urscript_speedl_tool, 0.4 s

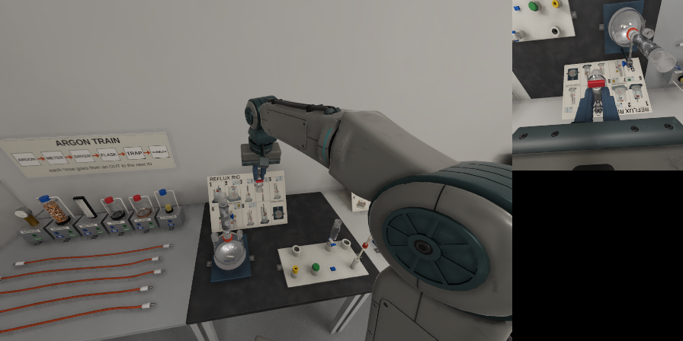R 9 314 470, -4 97 25, -99 0 -14, 11. Base. Camera 762, 0 53 85, 100 0 0

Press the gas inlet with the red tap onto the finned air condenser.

speedl(in_tool([-0.018, 0.194, -0.107, 0.00, 0.00, 0.00]), a=5)
rq_move(255)
set_base([0.000, 0.000, 0.000])
